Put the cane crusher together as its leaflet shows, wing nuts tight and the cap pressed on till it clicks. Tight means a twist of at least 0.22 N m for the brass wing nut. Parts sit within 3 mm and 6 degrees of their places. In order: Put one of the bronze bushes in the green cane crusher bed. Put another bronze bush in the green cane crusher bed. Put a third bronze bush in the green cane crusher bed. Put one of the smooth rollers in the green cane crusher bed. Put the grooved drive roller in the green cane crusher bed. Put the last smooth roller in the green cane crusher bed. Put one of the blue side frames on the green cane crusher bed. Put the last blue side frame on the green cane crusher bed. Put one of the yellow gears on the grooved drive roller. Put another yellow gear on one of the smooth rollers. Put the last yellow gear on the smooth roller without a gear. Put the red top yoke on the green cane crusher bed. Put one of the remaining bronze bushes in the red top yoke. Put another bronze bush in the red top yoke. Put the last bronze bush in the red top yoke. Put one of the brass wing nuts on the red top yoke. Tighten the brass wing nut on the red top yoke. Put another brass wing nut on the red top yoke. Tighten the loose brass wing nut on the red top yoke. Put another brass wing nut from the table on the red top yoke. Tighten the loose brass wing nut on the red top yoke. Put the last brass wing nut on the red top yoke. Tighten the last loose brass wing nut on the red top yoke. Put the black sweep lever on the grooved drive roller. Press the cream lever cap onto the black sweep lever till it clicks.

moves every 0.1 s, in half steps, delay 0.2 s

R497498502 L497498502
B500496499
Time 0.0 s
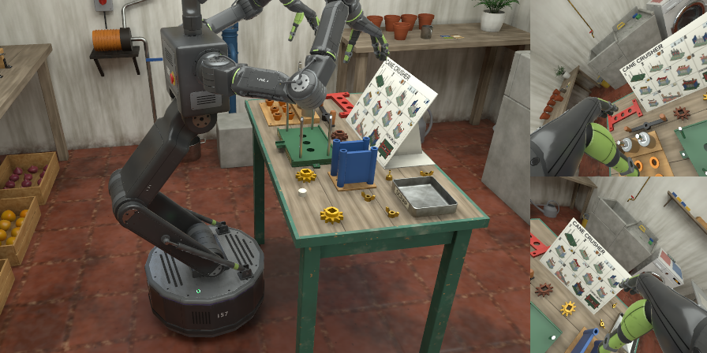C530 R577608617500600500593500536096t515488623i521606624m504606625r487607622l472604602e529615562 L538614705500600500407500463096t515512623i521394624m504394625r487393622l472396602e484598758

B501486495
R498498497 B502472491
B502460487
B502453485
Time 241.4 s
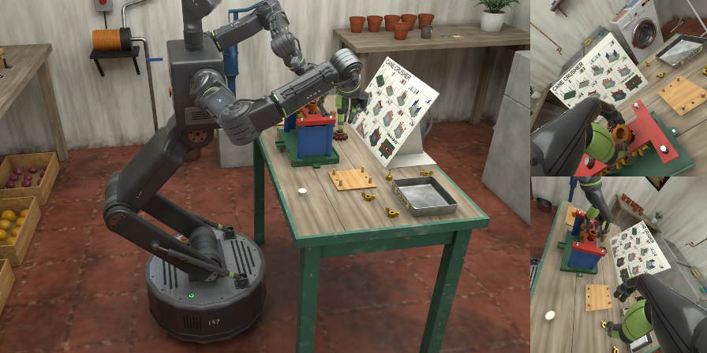C530 R558639564500600501543499591044t515517624i524577625m506576625r490540566l479539560e486622524 L542653635500600499401500483028t515476624i524433625m506432625r490457556l478458551e507598708

L496510501
L497506502t503479494m500511497
hold
hold
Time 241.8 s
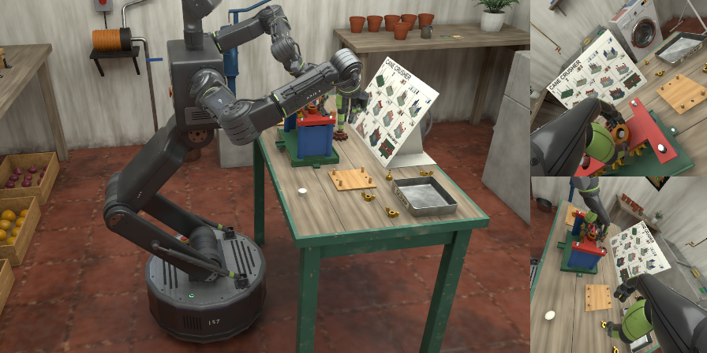C530 R558639564500600501543499591044t515517624i524577625m506576625r490540566l479539560e486622524 L542656635500600499401500483028t515476624i524433625m506432625r490457556l478458551e508600708

hold
L496506501
L496514501t502484496i499508498m500508497
L498512501t501494499i500503499m500503499
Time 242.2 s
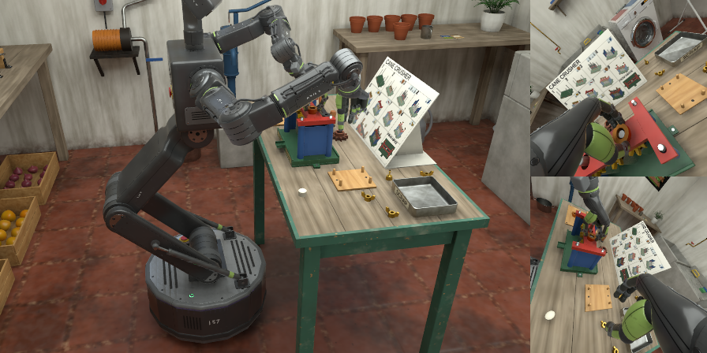C530 R558639564500600501543499591044t515517624i524577625m506576625r490540566l479539560e486622524 L542656635500600499401500483028t516476624i524433625m506432626r490457556l478458551e508600708

Lt500501500i500499500m500499500
Lt500503500i500496500m500496500
Lt500504500i500495500m500494500
Lt500508500i500490500m500490500r500502504l500502504
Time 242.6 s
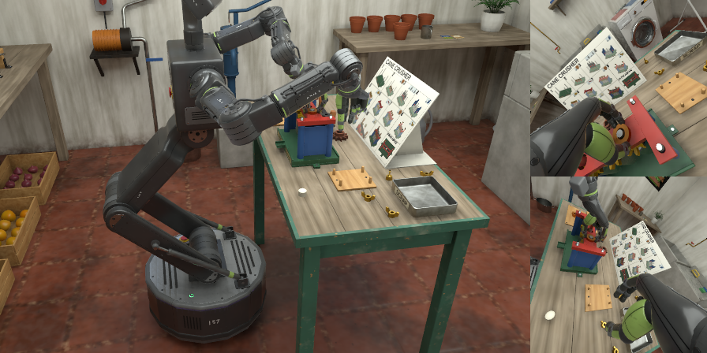C530 R558639564500600501543499591044t515517624i524577625m506576625r490540566l479539560e486622524 L542658635500600499401500483031t516478624i524432625m506431625r490457556l478458551e508601707

L497500502t499505500i500489500m500490500r500501504l500501503
Li500490500m500491500r500502507l501502506
Li500497500m500495500
Li500501500m500501500r500500504l500500503
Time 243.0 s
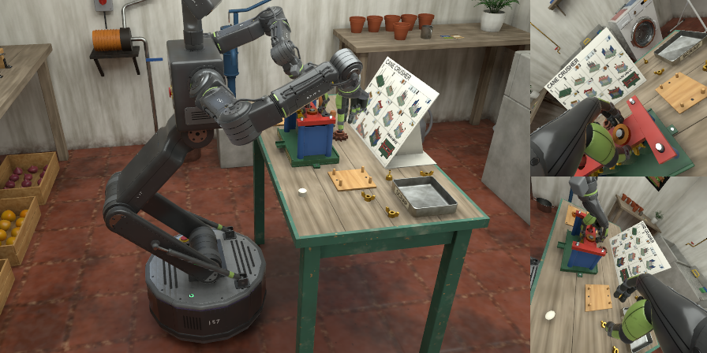C530 R558639564500600501543499590044t515517624i524577625m506576625r490540566l479539560e486622524 L542658635500600499401500483048t515484624i524422625m506422625r490459559l478460554e508601708

Lt500499500i500503500m500503500r500500502l500500502
Lm500504500r500500502l500500502
hold
Lr500500502
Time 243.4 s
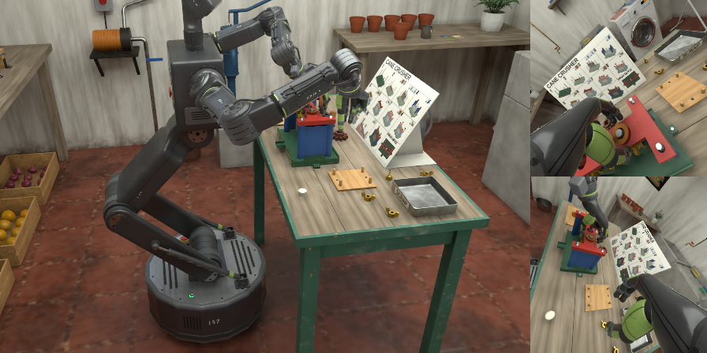C530 R558639564500600501543499591044t515517624i524577625m506576625r490540566l479539560e486622524 L542659635500600499401500483048t515484624i524422625m506421625r490459564l478460558e508601708

Ll500500501
L497494502t500501500i500499500m500499500
L498478507
L496462518500502500500
L488466551500510500500
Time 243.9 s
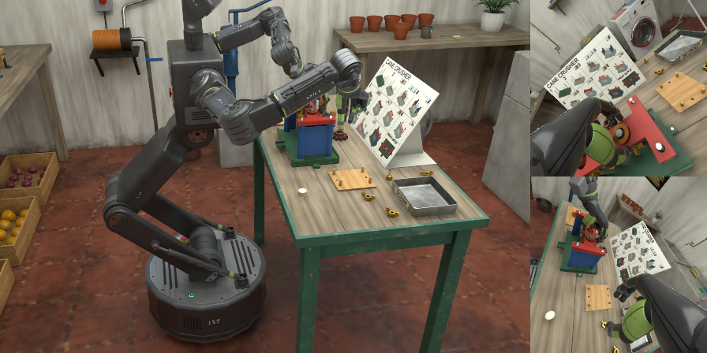C530 R558639564500600501543499591044t515517624i524577625m506576625r490540566l479539560e486622524 L542658635500600499401500483047t515484624i524422625m506422625r490459566l478461560e508601708

L482476586500516500500
L481484604500518500500e474496612
L480488610500518500500e464500615
L478490607501518502500
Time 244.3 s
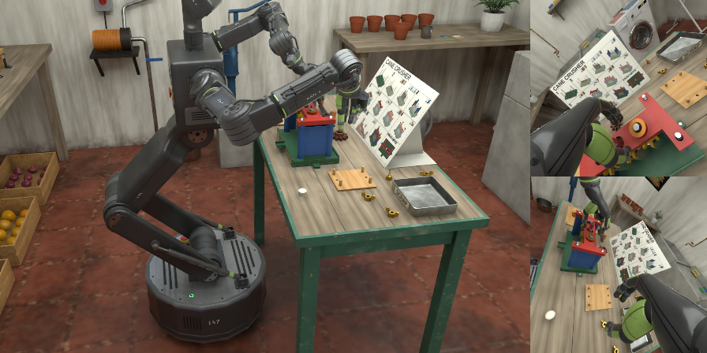C530 R558639564500600501543499590044t515517624i524577625m506576625r490540566l479539560e486622524 L540652648501600499400500491048t515484624i524422625m506422625r490459566l478461560e504599727

L478496604501520502500
L479504606501520502500
L481510607498520501500
L481518604498520501500e420540600
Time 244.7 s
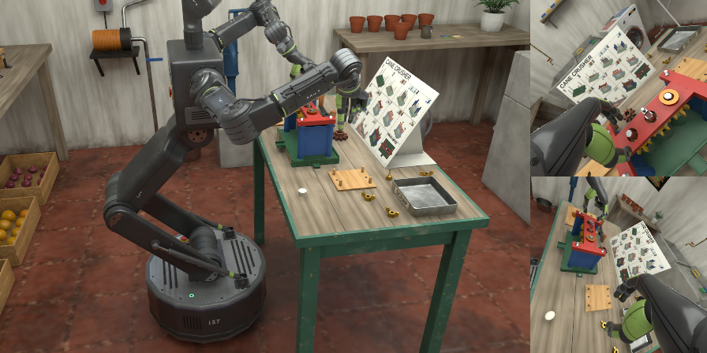C530 R558639564500600501543499591044t515517624i524577625m506576625r490540566l479539560e486622524 L535651672501600500400501506048t515484624i524422625m506422625r490459566l478461560e492603752

L481526602500520500500e413540588
L480534600500518500500
L481538597500518500500
L482546596500520500500
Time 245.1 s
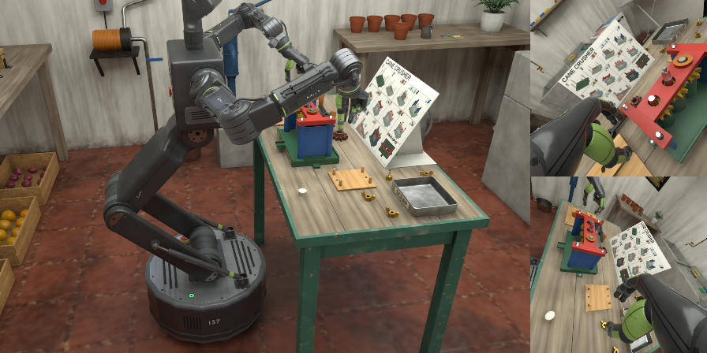C530 R558639564500600501543499591044t515517624i524577625m506576625r490540566l479539560e486622524 L532656694500600500402500521048t515484624i524422625m506422625r490459566l478461560e473613772

L483552593500520500500
L483554593500518500500
L483552590500518500500
L483554588500518500500
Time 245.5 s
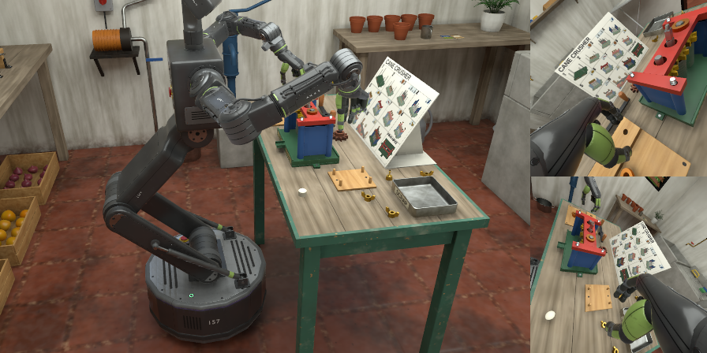C530 R558639564500600501543499591044t515517624i524577625m506576625r490540566l479539560e486622524 L528667715500600499406500534048t515484624i524422625m506422625r490459566l478461560e452624782

L486556581502518499500
L490552553
L494544522500504500500
L498524504
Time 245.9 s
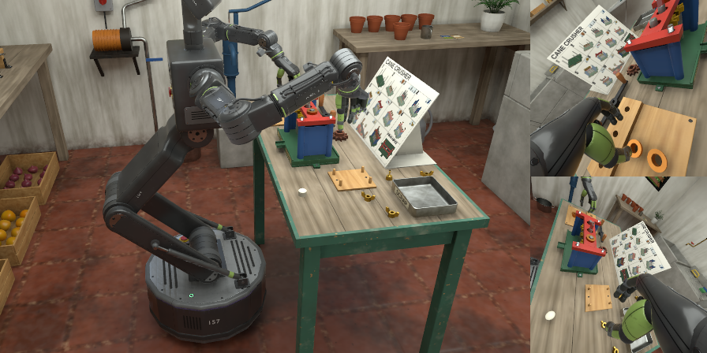C530 R558639564500600501543499591044t515517624i524577625m506576625r490540566l479539560e486622524 L524679733500600500411500546048t515484624i524422625m506422625r490459566l478461560e439629784

L500508500
hold
hold
hold
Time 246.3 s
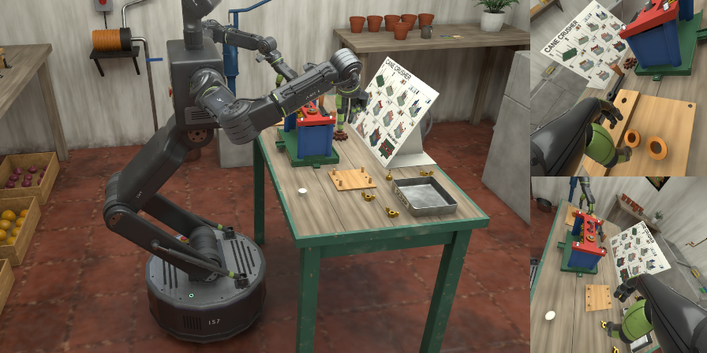C530 R558639564500600501543499590044t515517624i524577625m506576625r490540566l479539560e486622524 L524684734500600500412500547048t515484624i524422625m506422625r490459566l478461560e439630784

hold
L499498498
hold
L500498500
L500498500
hold
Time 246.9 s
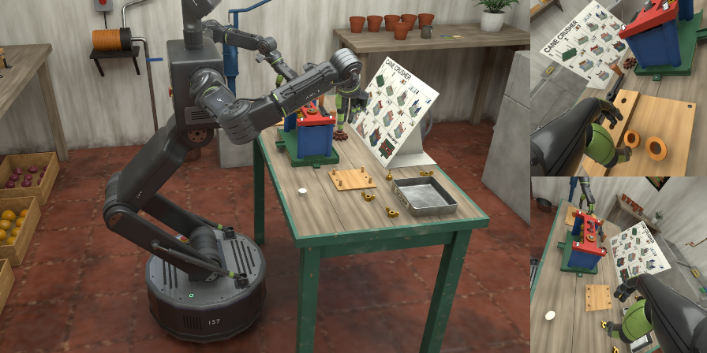C530 R558639564500600501543499591044t515517624i524577625m506576625r490540566l479539560e486622524 L524684734500600500412500547048t515484624i524422625m506422625r490459566l478461560e439630784

hold
L497512502
L495528504
L495536504e501502502
L497538502e503500500
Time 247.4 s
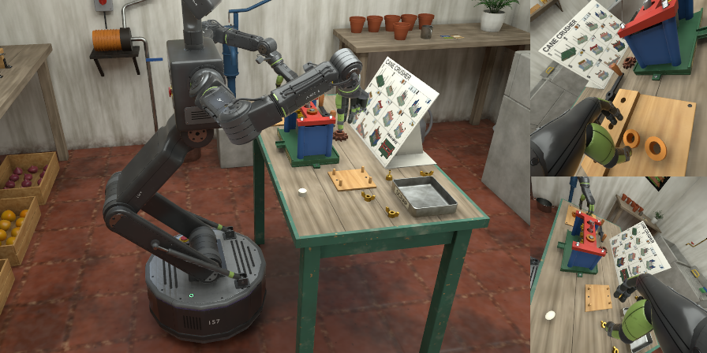C530 R558639564500600501543499591044t515517624i524577625m506576625r490540566l479539560e486622524 L524687734500600500412500547048t515484624i524422625m506422625r490459566l478461560e439631784

L498534501
L498528501
L500514500
L498504501
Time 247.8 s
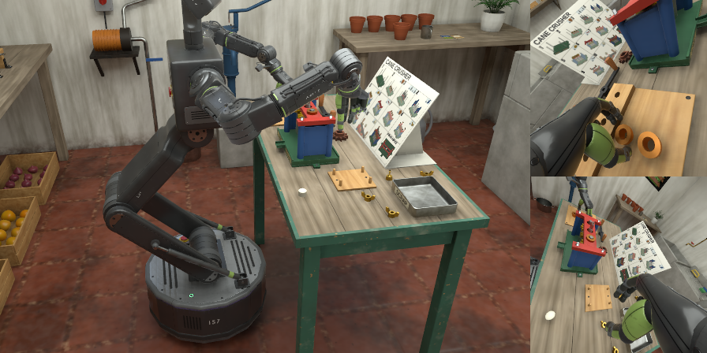C530 R558639564500600501543499591044t515517624i524577625m506576625r490540566l479539560e486622524 L524694734500600500412500547048t515484624i524422625m506422625r490459566l478461560e440632784

hold
Lt500495500i500505500m500504500
hold
Lm500504500
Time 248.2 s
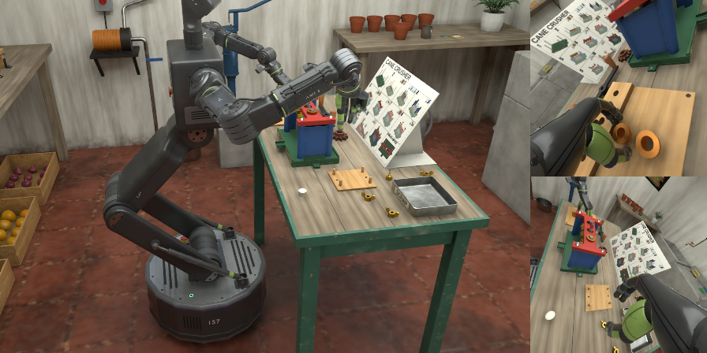C530 R558639564500600501543499591044t515517624i524577625m506576625r490540566l479539560e486622524 L524695734500600500412500547046t515484624i524422625m506422625r490459566l478461560e440632784

Lt500496500i500504500m500504500
Lt500496500i500504500m500504500
Li500504500m500504500
Lt500496500i500504500m500504500
Lt500501500i500504500m500504500
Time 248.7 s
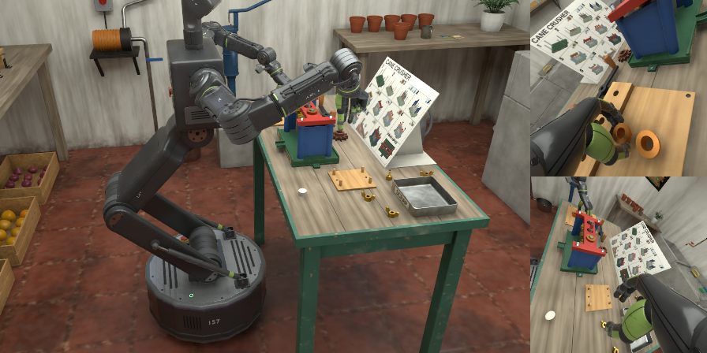C530 R558639564500600501543499591044t515517624i524577625m506576625r490540566l479539560e486622524 L524695734500600500412500547034t515478624i524429625m506429625r490459566l478461560e440632784

Lt500499500i500499500m501500500
Lt501491498i499502499m500503499r500500498l501500499
L500496500t501481496i499505499m500506498r500500497l501500497
L500486500t502478494i499510498m499509497
L500472500r500500497
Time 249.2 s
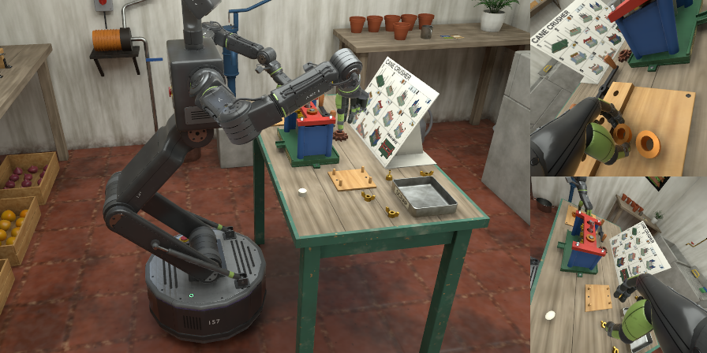C530 R558639564500600501543499591044t515517624i524577625m506576625r490540566l479539560e486622524 L524695734500600500412500547031t515476624i524431625m506430625r490459565l479461559e440632784

L498458501t501480494i499512497m500512496r499500497l500500498
L498448501l500500498
L497456500r500500497l500500498
L500470500l501499498
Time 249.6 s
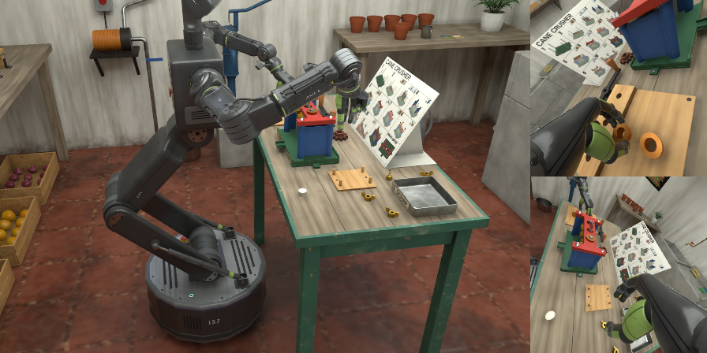C530 R558639564500600501543499591044t515517624i524577625m506576625r490540566l479539560e486622524 L524688734500600500411500547028t515474624i524431625m506430625r490459562l479461556e438630784

L500484500t502480494i498510497r500499497l501499498
hold
Lr500499497l500500498
L498498501
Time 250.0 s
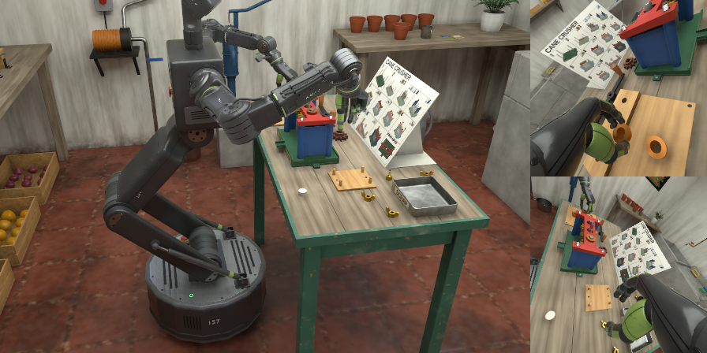C530 R558639564500600501543499591044t515517624i524577625m506576625r490540566l479539560e486622524 L524683734500600500412500547028t515475624i524432625m506431625r490459559l479460553e438630784

L498494501
L500478500r499499499l500499499
L501456494
L503432478
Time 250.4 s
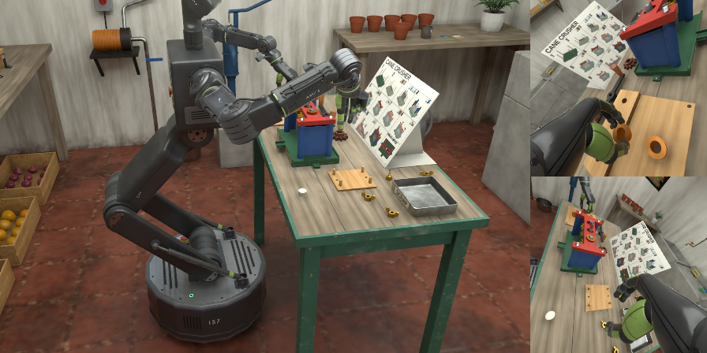C530 R558639564500600501543499591044t515517624i524577625m506576625r490540566l479539560e486622524 L524681734500600500412500547028t515475624i524432625m506431625r490458557l479460552e438629784

L506420458
L511426432e558470491
L514440412501502502500e576462485
L517452402e588460477
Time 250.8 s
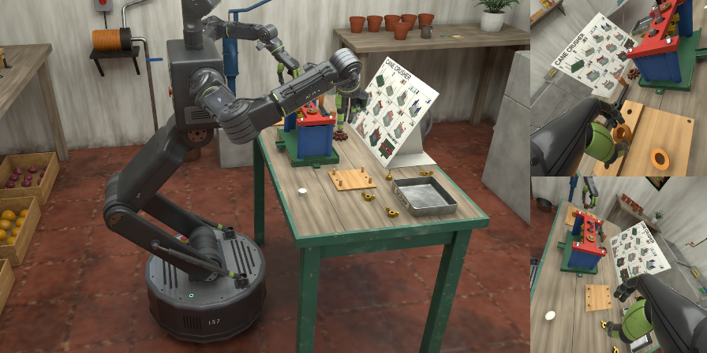C530 R558639564500600501543499591044t515517624i524577625m506576625r490540566l479539560e486622524 L525666725500600500412500547028t515475624i524432625m506431625r490458556l478459551e445625783

L517458400500502500500
L516458398
L516460398
L516460398499502498500e587454442
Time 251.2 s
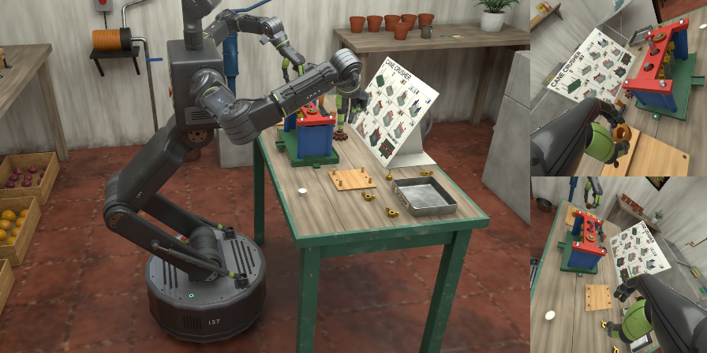C530 R558639564500600501543499591044t515517624i524577625m506576625r490540566l479539560e486622524 L530657703500600500412500548028t515475624i524432625m506431625r490458556l478459551e465617777

L514460399
L514458399500502500500
L515458401
L515460401499502498500e560458417
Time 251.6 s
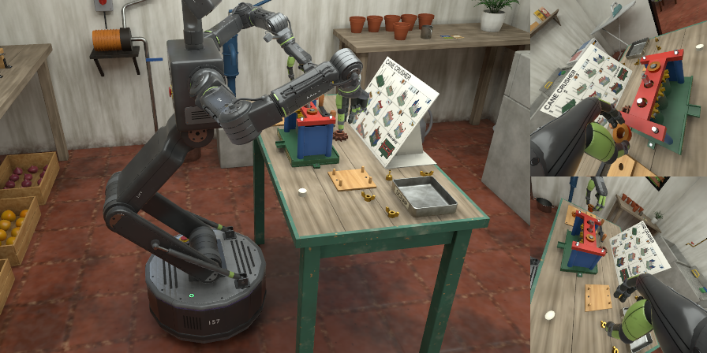C530 R558639564500600501543499591044t515517624i524577625m506576625r490540566l479539560e486622524 L534648680500600500413500549028t515475624i524432625m506431625r490458556l478459551e483607763

L514460402e551458414
L513460405e545462411
L512468413e537472417
L507492440499502498500
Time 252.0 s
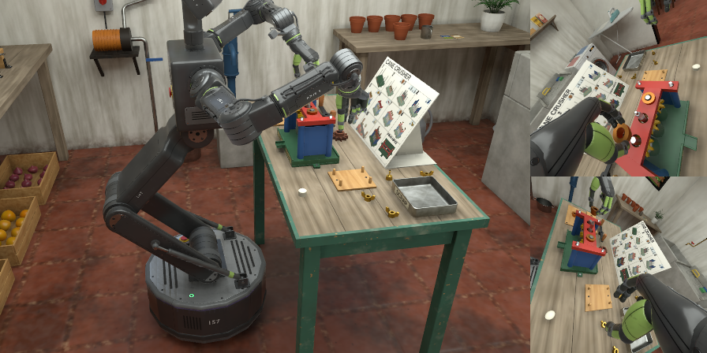C530 R558639564500600501543499591044t515517624i524577625m506576625r490540566l479539560e486622524 L538640659500600500413500550028t515475624i524432625m506431625r490458556l478459551e495598745

L504516472
L501516494
hold
hold
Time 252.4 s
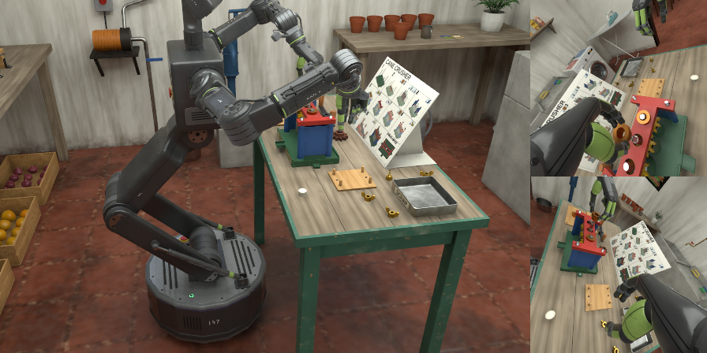C530 R558639564500600501543499590044t515517624i524577625m506576625r490540566l479539560e486622524 L539641650500600500414500550028t515475624i524432625m506431625r490458556l478459551e499598737

hold
hold
hold
hold
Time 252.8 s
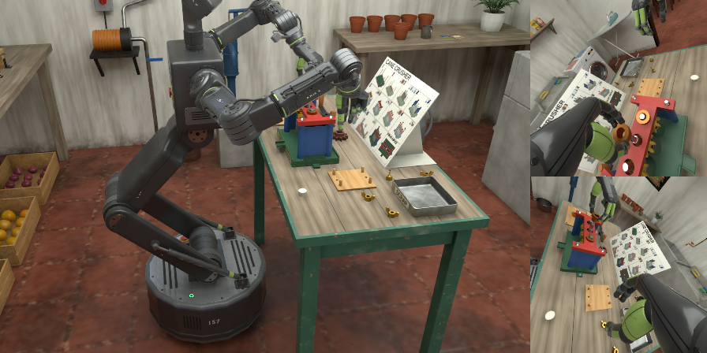C530 R558639564500600501543499591044t515517624i524577625m506576625r490540566l479539560e486622524 L539641650500600500414500550028t515475624i524432625m506431625r490458556l478459551e499598737

L495496504
hold
hold
hold
L497502502
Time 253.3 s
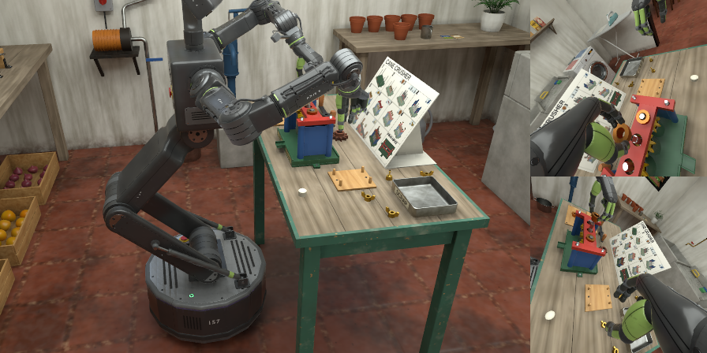C530 R558639564500600501543499591044t515517624i524577625m506576625r490540566l479539560e486622524 L539641650500600500414500550028t515475624i524432625m506431625r490458556l478459551e499598737

L498506504
L498516504
L497526502
L497530502
L497530502
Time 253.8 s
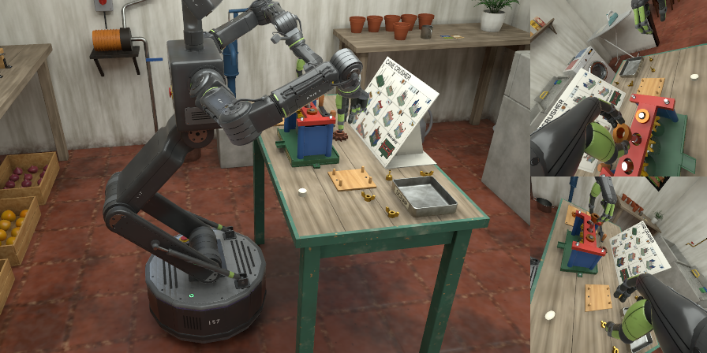C530 R558639564500600501543499591044t515517624i524577625m506576625r490540566l479539560e486622524 L539644650500600500414500551028t515475624i524432625m506431625r490458556l478459551e500600738

L497530502500500500500t503479494r500499499
L497532502
L497530502
L496524501e505506496
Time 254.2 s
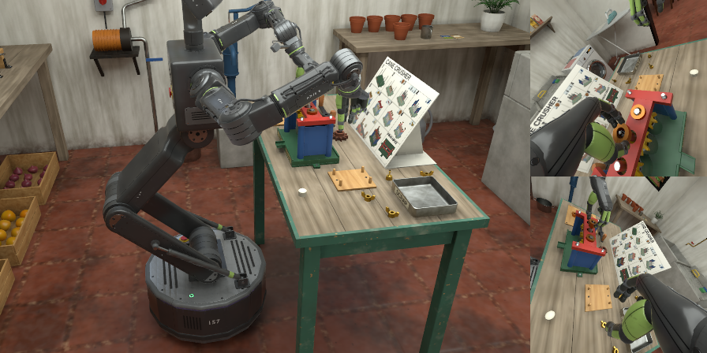C530 R558639564500600501543499591044t515517624i524577625m506576625r490540566l479539560e486622524 L539651650500600500414500550028t516475624i524432625m506431625r490457556l478459551e501603738

L496514501
hold
hold
hold
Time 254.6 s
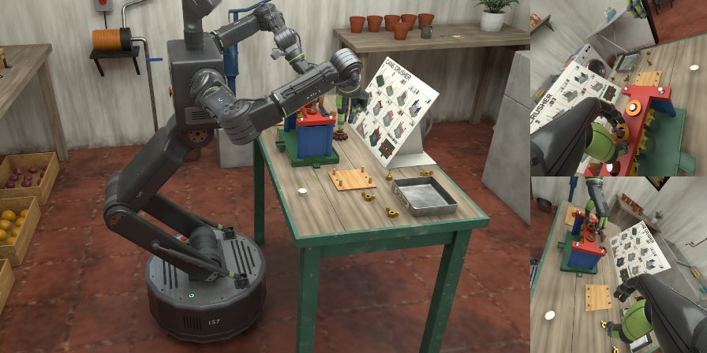C530 R558639564500600501543499591044t515517624i524577625m506576625r490540566l479539560e486622524 L539656650500600500414500550028t516475624i524432625m506431625r490457556l478459551e502604738

L497506502
L497516502t501485496i499507498m499509497
L496514501t500495499i500503500m500503499
Lt500501500i500499500m500499500
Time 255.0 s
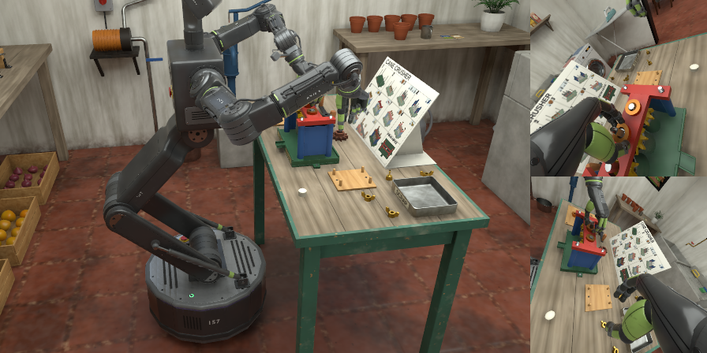C530 R558639564500600501543499591044t515517624i524577625m506576625r490540566l479539560e486622524 L539658650500600500414500550028t516475624i524432625m506431625r490457556l478459551e502605738

Lt500503500i500497500m501497500
Lt500505500i500495500m500495500
L498500501t500509500i500491500m500492500r500502504l500500503
Lt500509500i500491500m500492500r500501504l500501503
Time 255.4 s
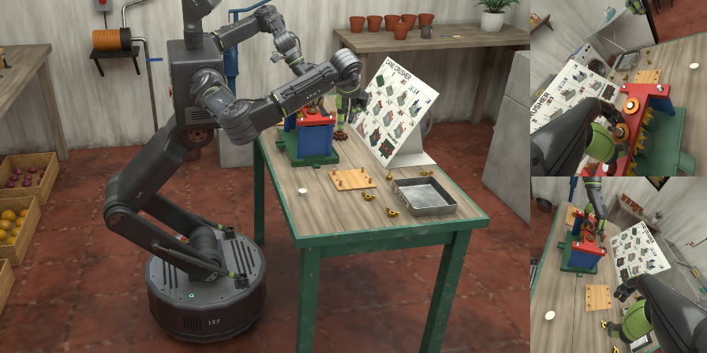C530 R558639564500600501543499591044t515517624i524577625m506576625r490540566l479539560e486622524 L539658650500600500414500550034t516477624i524429625m506428625r490457556l478459551e502605738

Lt500505500i499491500m500493500r500502507l501502506
Lt500501500i499494500m500495500l500501503
Lr500500504l500500503
Lt500499500m500499501r500500502l500500502
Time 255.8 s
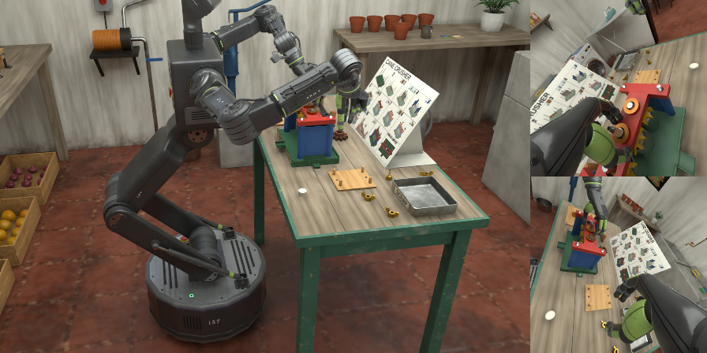C530 R558639564500600501543499591044t515517624i524577625m506576625r490540566l479539560e486622524 L539658650500600500414500550050t515485624i523420625m506420625r490459562l479460556e502606738

Li500499501r500500502
Li500500501m500501501r500500502
Li500502500r500500502l500500501
Li501503500m500501500
L497498502i501503500m500502500l501500501
L497480502i500503500
L498454504i500503500m500502500
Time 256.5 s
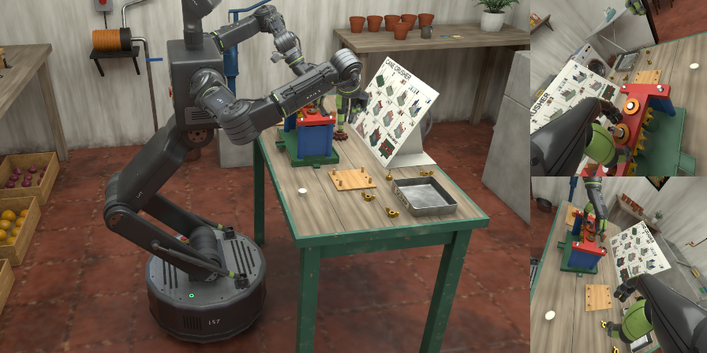C530 R558639564500600501543499591044t515517624i524577625m506576625r490540566l479539560e486622524 L539658650500600500414500550049t515484624i524420626m506420625r490459566l478460559e502606738

L495426514i500502500
L490414527t500501500i500499500
L479440556i500499500e462474543
L470476583500498500500
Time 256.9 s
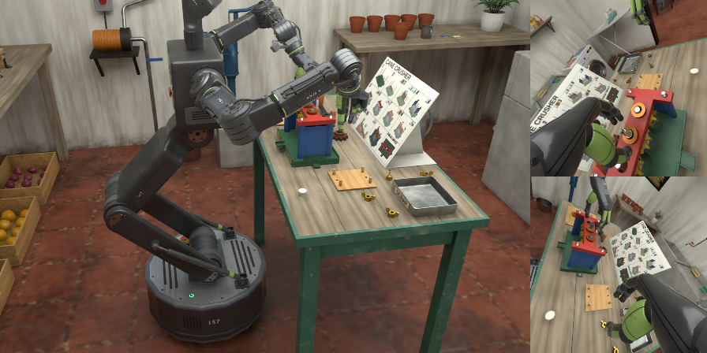C530 R558639564500600501543499591044t515517624i524577625m506576625r490540566l479539560e486622524 L538645653500600500414500550047t515484624i524423626m506422625r490459566l479460559e499600740

L465512596
L467532595
L468542594
L467542590501498502500e435538574
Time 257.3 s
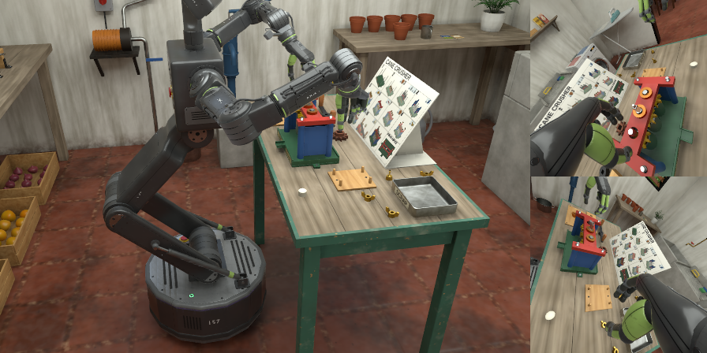C530 R558639564500600501543499591044t515517624i524577625m506576625r490540566l479539560e486622524 L532646672501600500413501549048t515485624i524422626m506422625r490459566l479460559e487603758

L466542591e424536569
L465542594500498500500e415542567
L465542594e408548561
L467542592e404546552
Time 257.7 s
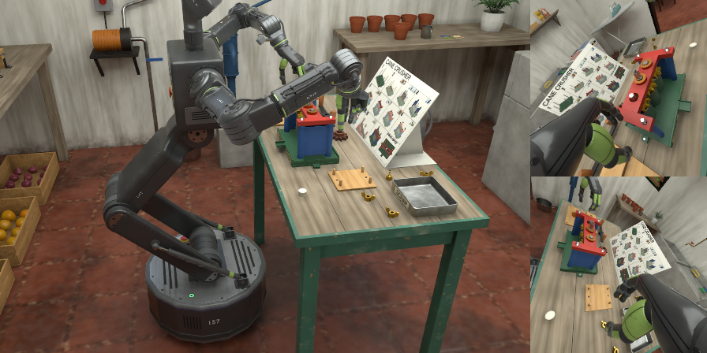C530 R558639564500600501543499590044t515517624i524577625m506576625r490540566l479539560e486623524 L525655692501600500412501548048t515485624i524422626m506422625r490459566l479460559e471612773

L469542591e402540539
L467542592500498500500
L467542592
L467544590
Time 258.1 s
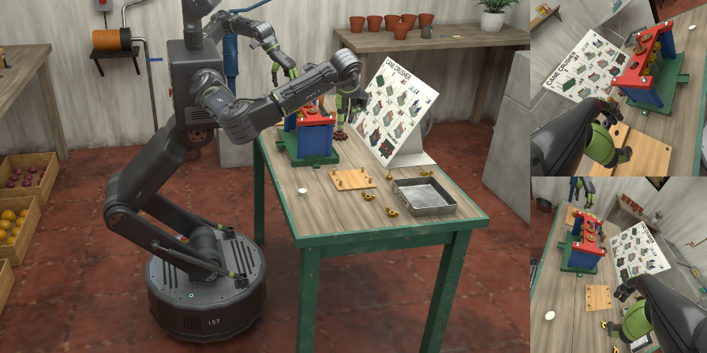C530 R558639564500600501543499590044t515517624i524577625m506576625r490540566l479539560e486623524 L518665712501600500412501548048t515485624i524422626m506422625r490459566l479460559e448622783

L475554576501498502500
L480564560
L490560533
L497546512
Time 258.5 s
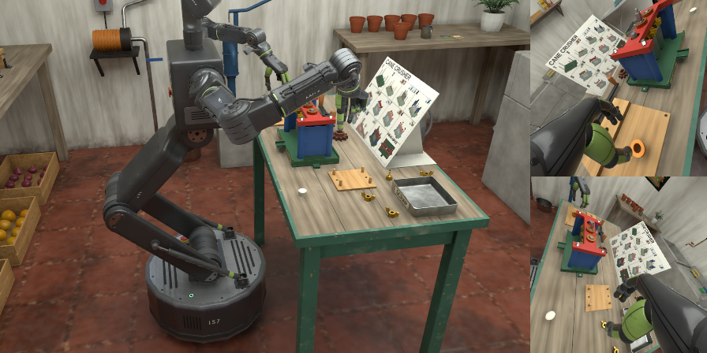C530 R558639564500600501543499590044t515517624i524577625m506576625r490540566l479539560e486622524 L512677728500600500412500547048t515485624i524422626m506422625r490459566l479460559e429629784

L500526503
hold
hold
hold
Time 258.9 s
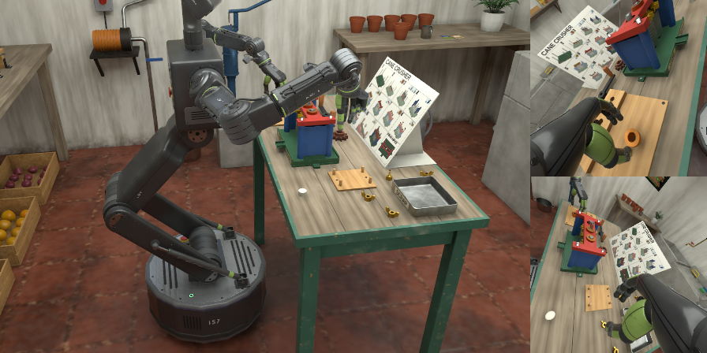C530 R558639564500600501543499591044t515517624i524577625m506576625r490540566l479539560e486622524 L511684730500600500412500547048t515485624i524422626m506422625r490459566l479460559e428630784

hold
hold
L502500499
hold
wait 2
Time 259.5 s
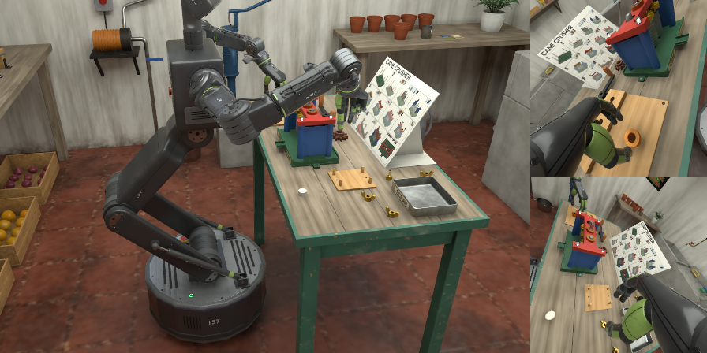C530 R558639564500600501543499591044t515517624i524577625m506576625r490540566l479539560e486622524 L511684730500600500412500547048t515485624i524422626m506422625r490459566l479460559e429630784

L498512501
L497528502
L497536502
L498536501
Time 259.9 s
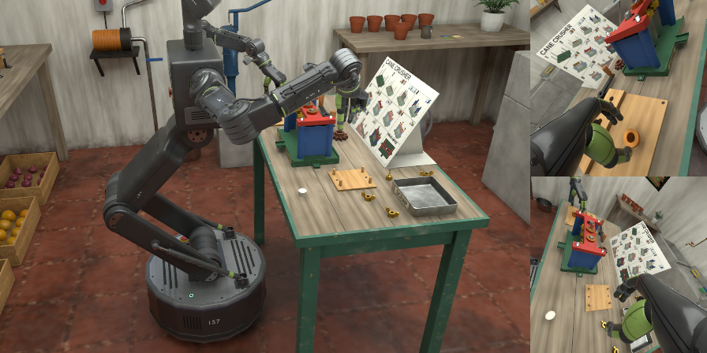C530 R558639564500600501543499591044t515517624i524577625m506576625r490540566l479539560e486622524 L511687730500600500412500547048t515485624i524422626m506422625r490459566l479460559e429631784

L498536501
L498528501
L500514500
L500504500
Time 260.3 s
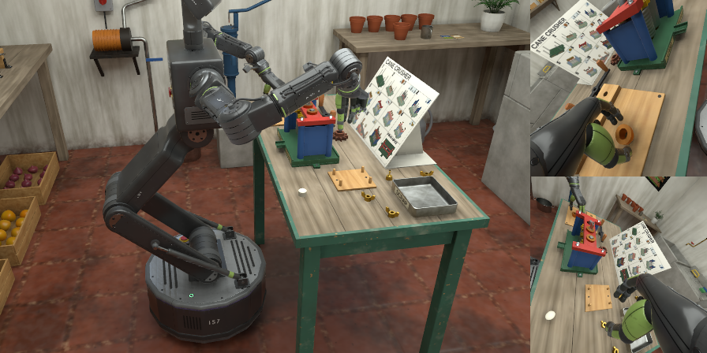C530 R558639564500600501543499591044t515517624i524577625m506576625r490540566l479539560e486622524 L511694730500600500412500547048t515485624i524422626m506422625r490459566l479460559e429632784

hold
Lt500495500i500505500m500505500
hold
Li500505500m500505500
Lt500496500i500506500m500505500
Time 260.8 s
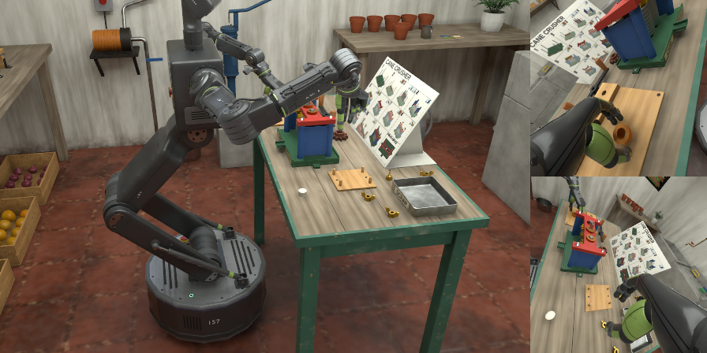C530 R558639564500600501543499591044t515517624i524577625m506576625r490540566l479539560e486622524 L511695730500600500412500547044t515483624i524424626m506424625r490459566l479460559e430632784

Lt500496500i500506500m500505500
Li500506500m500505500
L498500501t500496500i500506500m500505500
Lt500498499i500502499m500501499
